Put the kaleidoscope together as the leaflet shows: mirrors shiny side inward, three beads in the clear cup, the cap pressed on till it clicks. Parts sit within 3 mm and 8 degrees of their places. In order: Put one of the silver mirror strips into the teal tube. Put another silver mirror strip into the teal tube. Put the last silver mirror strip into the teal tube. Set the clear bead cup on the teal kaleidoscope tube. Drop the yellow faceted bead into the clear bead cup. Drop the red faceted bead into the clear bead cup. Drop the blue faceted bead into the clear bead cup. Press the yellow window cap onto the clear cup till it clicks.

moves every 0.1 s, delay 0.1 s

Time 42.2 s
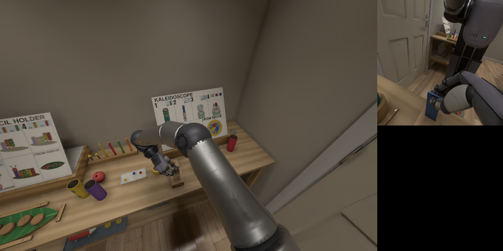C539 R484624329557580518530500404001t513530604i520543606m505544606r491534555e502556307 E481539

Rt501508497i498496498m500497497r500500498
Rt501511496i498495498m500496497
Rr500500497
Rm499495498
Rr500500498
R500494499r500500498
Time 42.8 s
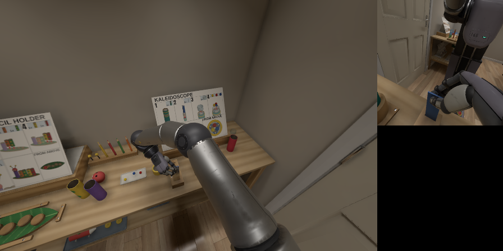C539 R484624329557580518530500404000t513532604i519543605m505543605r491534552e502556307 E481539

R500484499
R500472499500499500500r500501498
R501462500500497499500
R503459501500492499500r500501498
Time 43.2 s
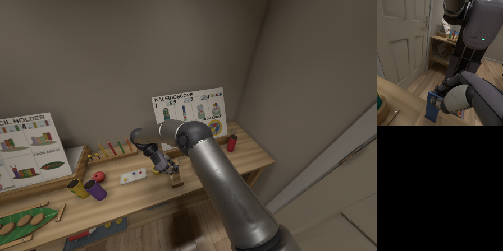C539 R484620329558580518530500405000t513532604i519543605m504543605r491534550e503554306 E481539

R506461502500485499500
R508467503500480499500
R510474503499477499500r500501499
R510478504499476499500
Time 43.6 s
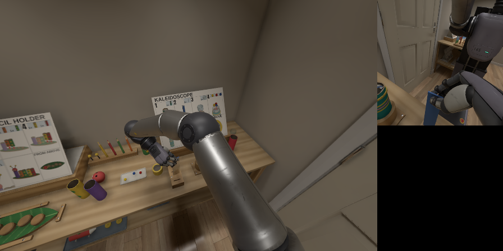C539 R485608331555579526543500410000t513532604i519543605m504543605r491535548e505545303 E481539

R510480504500476499500e510474487
R510480504500476499500e507471482
R510480504500476500500e508470480
R511479504500476499500
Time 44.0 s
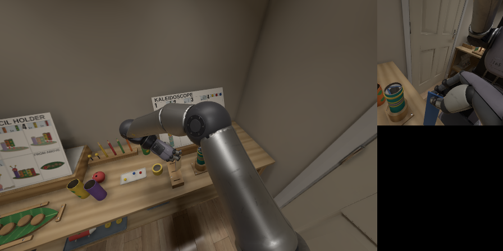C539 R488601333546579540566499425000t513532604i519543605m504543605r491536547e508537299 E481539

R511479504500476499500
R511480505500476499500
R511480505500476499500
R511480505500476499500
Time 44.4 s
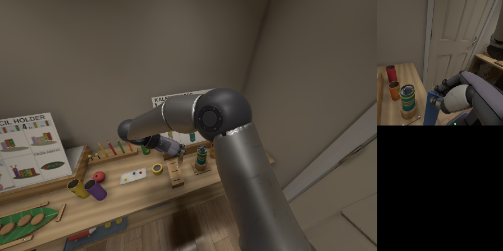C539 R492595335534579551584498446000t513532604i519543605m504543605r491536547e513528293 E481539

R511481505499476499500
R512482506499476500500
R513484506499476500500
R513485507500476500500
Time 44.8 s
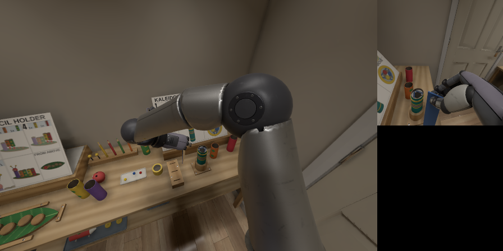C539 R495588337519579558596497471000t513532604i519543605m504543605r491536547e521521289 E481539

R514487507500476499500e540493494
R515489509500476499500
R516491509500476499500
R517493510500476499500
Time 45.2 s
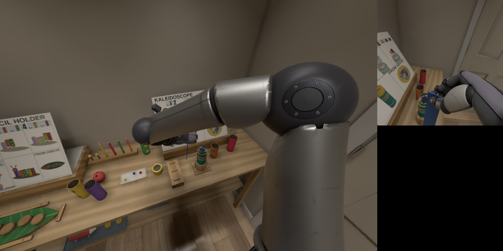C539 R499584340503579561600497499000t513532604i519543605m504543605r491536547e534518286 E481539

R517495510500476499500e547504495
R517497511500476499500e554513501
R518499512500476500500t500510497m500497498r500500499e561525506
R519501513500476500500e564534507
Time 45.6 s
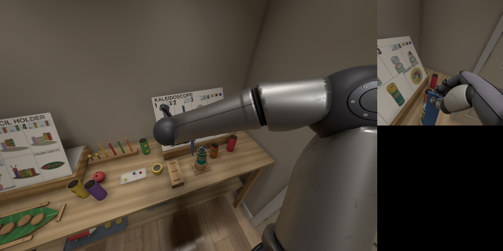C539 R505582344487580559596496527000t513532604i519543605m504543605r491536547e550519285 E481539

R520501513500476500500e564540504
R519501513500476499500e561544501
R519500512500477499500e556549498
R516501511500480499500e547547496
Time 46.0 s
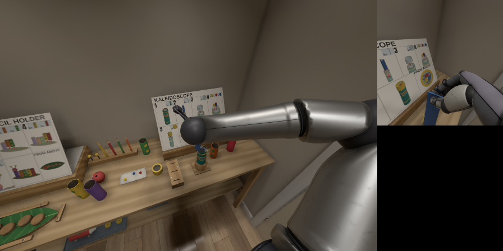C539 R510583347473580554587496550000t512532604i519543605m505544605r491536547e571531286 E481539

R513501509501484499500e536541495
R508500506501489500500e523529496
R503499502501494500500
R500499500
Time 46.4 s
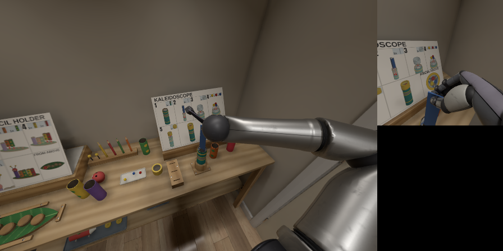C539 R515583351462580546573495569000t512532604i519543605m505544605r491536547e584545284 E481539

hold
hold
hold
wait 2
R499499500
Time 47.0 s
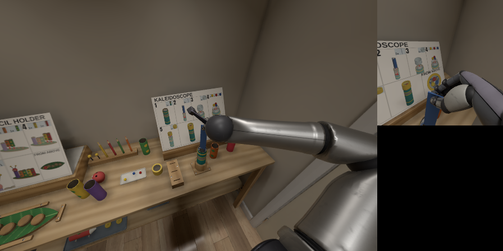C539 R516583351460580546571495570000t512532604i519543605m505544605r491536547e585547284 E481539

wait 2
R498500500
R498501501500501501500
R498503501501502501500e500505504
R499505501501503502500e500507505
R499506501502503501500e500508506
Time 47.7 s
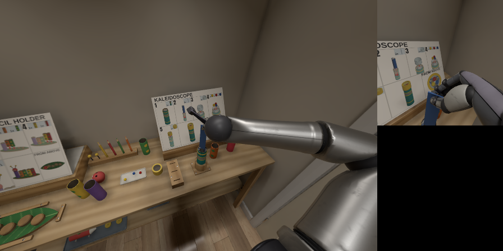C539 R515583352460579547572495569000t512532604i519543605m505544605r491536547e585547285 E481539

R499507501
R499507500
R499507499
R499506498
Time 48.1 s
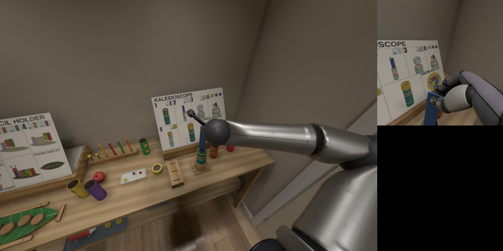C539 R515586352461578548574495568000t512532604i519543605m505544605r491536547e585549286 E481539

R497504497
R496502496
R494501494
R494500494
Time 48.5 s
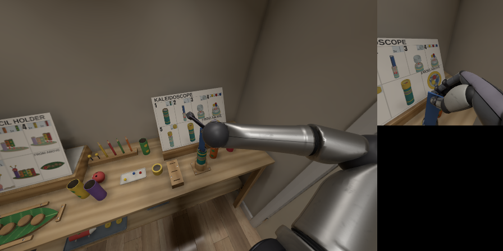C539 R515587351461578549574495567000t512532604i519543605m505544605r491536547e584549287 E481539

R494500493
R495501495
R496503497
R498505499
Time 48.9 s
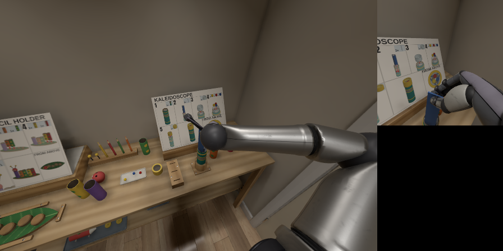C539 R513588350461578549574495567000t512532604i519543605m505544605r491536547e584548287 E481539

R500506500
R501506501
R501506501
R501506502
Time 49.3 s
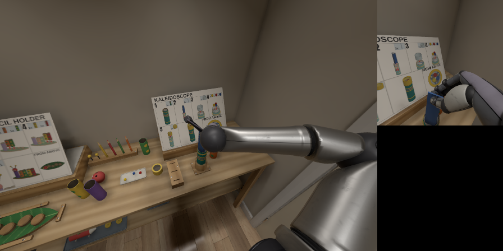C539 R514590350461578548574495568000t512532604i519543605m505544605r491536547e583548288 E481539

R501506502
R501506502
hold
R500501500
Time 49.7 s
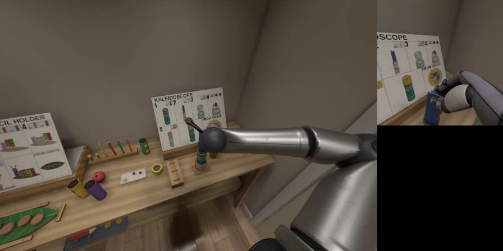C539 R514592350461578548574495568000t512532604i519543605m505544605r491536547e584549288 E481539

hold
hold
R499508499500501501500
R500518499
R500531499
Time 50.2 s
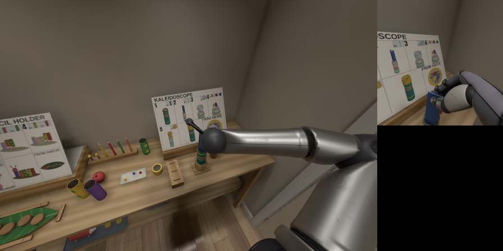C539 R514593351461578549574496567000t512532604i519543605m505544605r491536547e584550288 E481539

R500538499
R499542499501500500500
R499541499
R499535499
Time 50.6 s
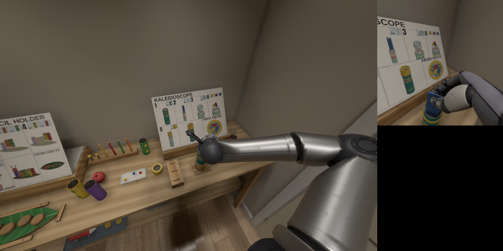C539 R514606351461578549574496567000t512532604i519543605m505544605r491536547e583552291 E481539

R499527499
R499516499
hold
hold
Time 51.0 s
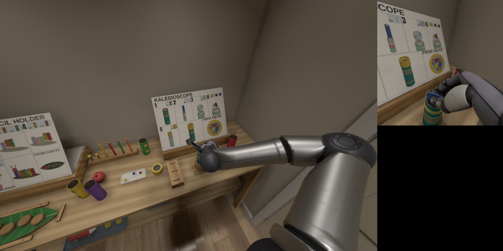C539 R514615350460577549574495567000t512533604i519543605m505544605r491536547e581554294 E481539

hold
Rt501507498i499496499m500497499
Rt500502499i500499499m500499499
Rt500499500i500501500m500501500
Rt500498500i500502500m500502500
Rt500497500i500503500m500503500
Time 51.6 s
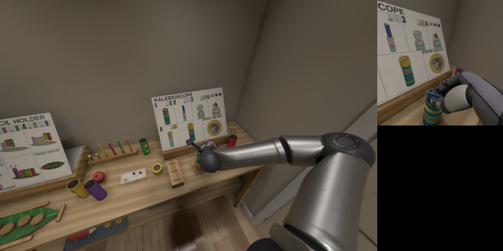C539 R514615350460577549574495567000t512531604i520544605m505545605r491536547e580554295 E481539

Rt500496500i500504500m500504500
Rt500496500i500507500m500506500r500499504
Ri500506500r500498505
Rr500498506
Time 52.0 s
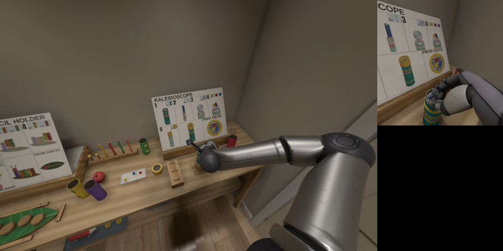C539 R514615350460577549574495567008t512528604i520548605m505549605r491536547e580554295 E481539

Rr500499505
R499498500t501500500m501501500
R499492500r500500502
R499485500
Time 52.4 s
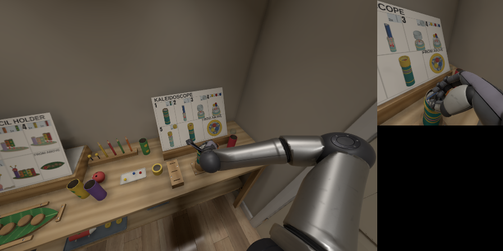C539 R514615350460577549574495567013t512526604i520552605m505552605r491534554e580554295 E481539

R499478499
R499475499
R499476499
R499481499
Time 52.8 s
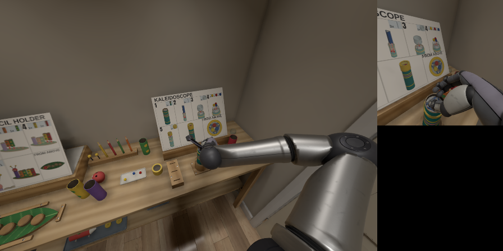C539 R514609350460577549574495567013t513526604i520552605m506553605r491534555e582553293 E481539

R499488500
hold
hold
hold
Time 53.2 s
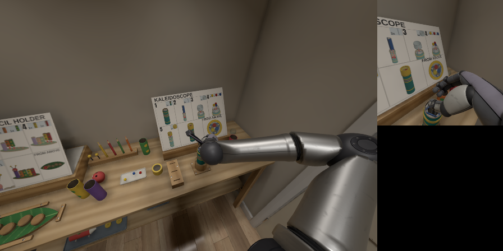C539 R514604351460577549574495567013t513526604i520552605m506553605r491534555e582552291 E481539

hold
B501496500
B503483501
B505467501
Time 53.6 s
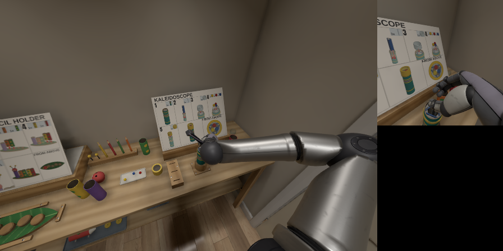C539 R515604351461577550574495567013t513526604i520552605m506553605r491534555e583552291 E481539

B507456501
B507455501
R501500500 B506463501
B504478501
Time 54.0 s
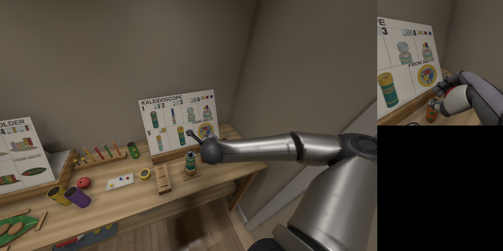C539 R514604350460577549574496567013t513526604i520552605m506553605r491534555e579552289 E481539

hold
hold
hold
hold
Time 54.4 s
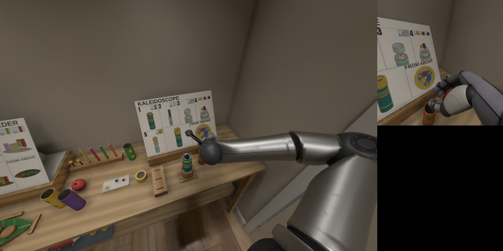C539 R514604350461578549574495567013t513526604i520552605m506553605r491534555e583551291 E481539

hold
hold
hold
hold
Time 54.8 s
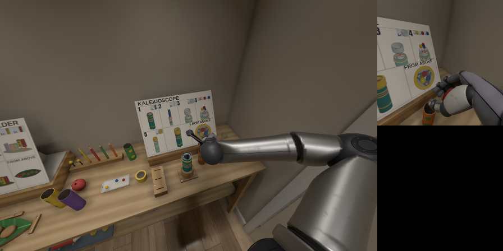C539 R514604351460577549574495567013t513526604i520552605m506553605r491534555e582552291 E481539

Rt500498501i500503501m500499500
Rt499490502i499512502m499492493
Rt500477502i498525502m499484479
Rt500469499i495530498m499485466
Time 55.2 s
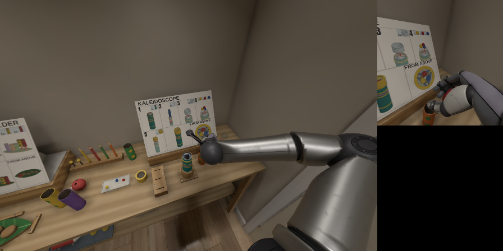C539 R514604351460577549574495567020t512521606i519560607m505547601r491534555e582552291 E481539

Rt501473497i496524496m501494469
Ri495512496m501499481
Rm501499493
Rm500500496
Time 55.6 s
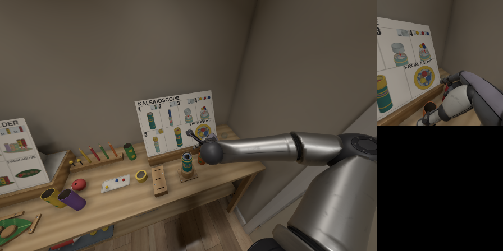C539 R514604351460577549574495567057t513491604i514586605m505536566r491534555e583552291 E481539

hold
Rt500502501i500499500
R504501503t500509501i500495500
R510503509501500501500t500511501i500496500
R520507519t500510500i500500499
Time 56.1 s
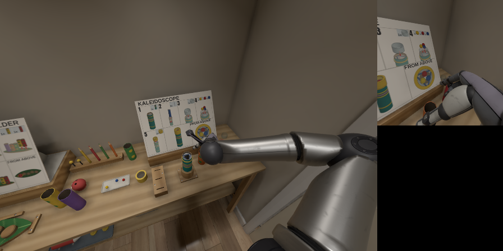C539 R515604351460577549574495567054t513492604i513581606m505537563r491534555e583552291 E481539

R530511529502501502500t500503499i500502498
R538514536502501503500t500500499i500503498
R543515540502501504500i500504499
R545516541503501504500t500507500i500499500m500500499
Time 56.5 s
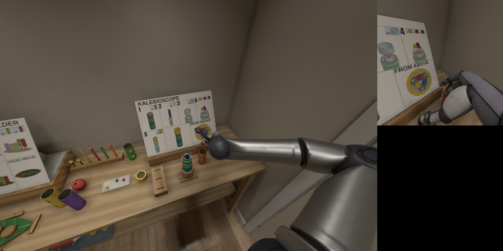C539 R523607359459576551575496566044t513501604i513579606m505537563r491534555e588558287 E481539

R546516542503501503500t500501500i500496500
R546517542503501503500t500503500i500497500
R546517543503501503500t500507500i500493500m500500498r500501499
R545519542503502503500t499500500i500501500m500500501r500500501
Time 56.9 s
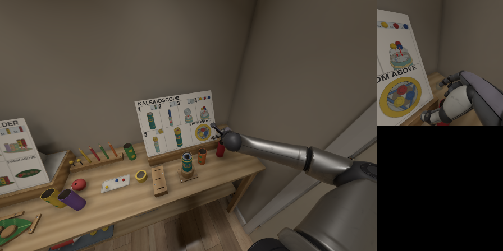C539 R539613373456573553575497566041t513503605i513577606m505537562r491534555e593566283 E481539

R544522541503502503500t500497500i500500499m500500501
R542528538503502503500t500495500
R539534536503501504500t500497500
R535540533503501504500
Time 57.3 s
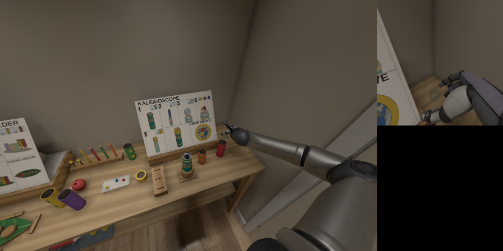C539 R554620387455569556577498564040t513503605i513576605m505537562r491534556e591567286 E481539

R531543530503501503500
R526543525502501503500
R521539521502501503500
R516531516
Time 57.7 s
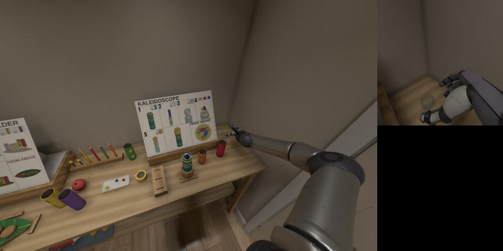C539 R565634397453566559577499564041t513502605i513576605m505537562r491534556e586570294 E481539

R511523511
R507514506501501501500
hold
hold
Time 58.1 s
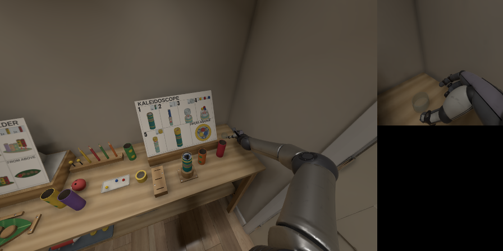C539 R570643402452564560578500563042t513502605i513576605m505537562r491534556e582576298 E481539

R499499500
hold
hold
R495503506
R491507513t500503500i500495501
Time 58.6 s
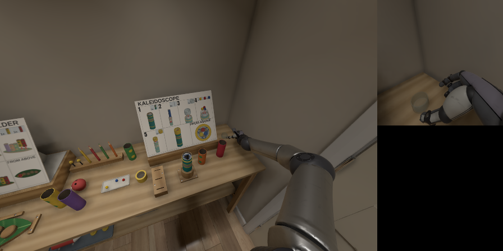C539 R571644402452563560578500563042t513502605i513576605m505537562r491534556e582577298 E481539

R487512518t500504500
R486514520i500496500
R487515516t500501500i500499500
R490514512t500505500i500495500m500500499r500500498
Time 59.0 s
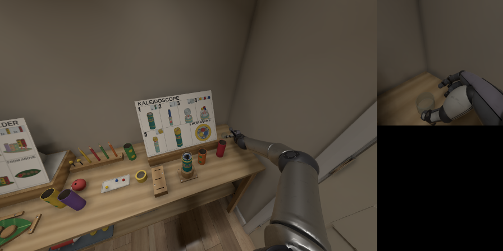C539 R568647408451564560578500563036t513505605i513572606m505537562r491534556e576581303 E481539

R492513508t500499500i500499500m500500501r500500499
R494512506t500504500i500495500m500500499
R496508503t500499500i500503500m500500501r500500501
hold
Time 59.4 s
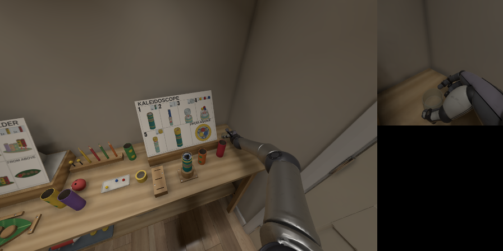C539 R565652411451564560578500563033t513507605i513569606m505537562r491534555e570586307 E481539

Rt500499500
Rt500503500i500497500
Rt500504500
R499499500500499500500t500504500
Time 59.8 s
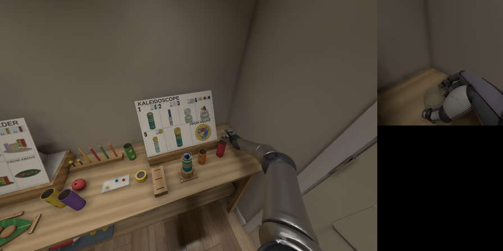C539 R564653412452564560578500563032t513508605i513570606m505537563r491534556e569587307 E481539

Rt500504500i500495500
Rt500504500
Rt500504500i500495500
Rt500501500i500498500m500500499
Rt500505499i500493499r500500499
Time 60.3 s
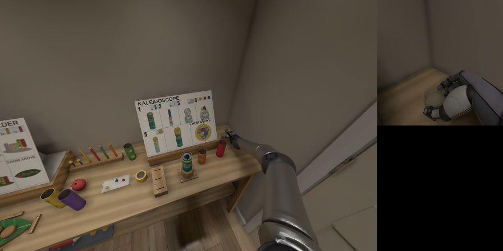C539 R564653412451564560577500563026t513512605i513565606m505537563r491534556e569588307 E481539

Rt500509499i501489498m500500497r500500497
Rt500511498i501488497
Rt501513498i501487498m500500497
Ri501488498m500500497r500500498
Rr500500498
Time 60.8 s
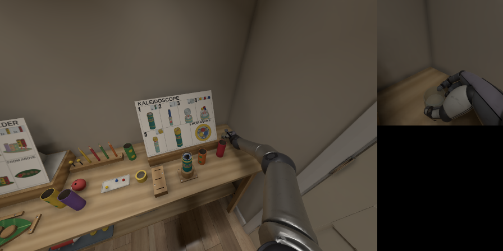C539 R564653412451564560577500563024t512513604i513563605m505537560r491534553e569588307 E481539

Rm500500497r500500498
Rr500500498
hold
Rm500500498r500501498
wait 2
R500498498m500501498r500501498
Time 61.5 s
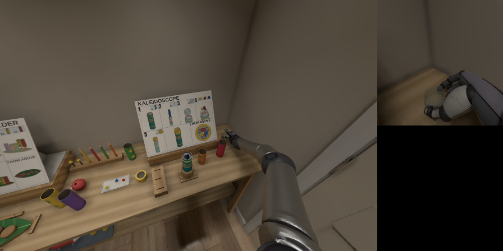C539 R564653412451564560577500563024t513513604i512563605m505537554r491535549e569588307 E481539

hold
hold
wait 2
R499488499
R499476498
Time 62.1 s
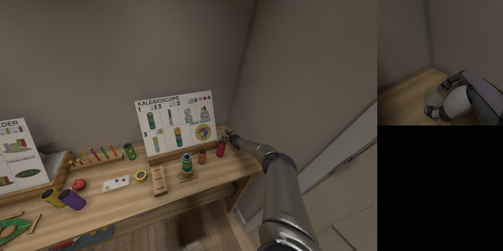C539 R564653412451564560577500563025t513513604i512563605m505538553r491535547e569587307 E481539

R498462494500501500500
R498453488500502500500
R497445481500503500500e524453483
R497439475500504500500
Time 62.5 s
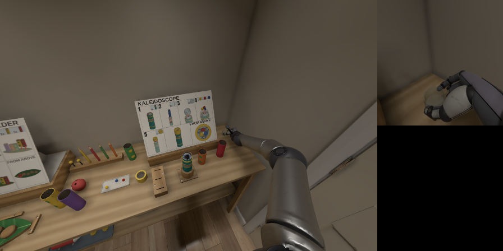C539 R564643411451563560578500563024t513513604i512563605m505538553r491535547e572578306 E481539

R496436472500504500500
R493436469499504500500
R485442465499504500500
R476450460499504500500
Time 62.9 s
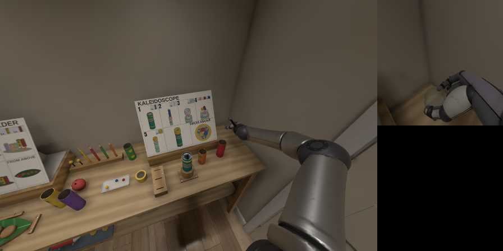C539 R563623403454563563581500559024t513513604i512563605m505538553r491535547e581562297 E481539

R464463456500504500500
R455476454500504499500
R449488453500504499500e505496492
R446494453500504499500
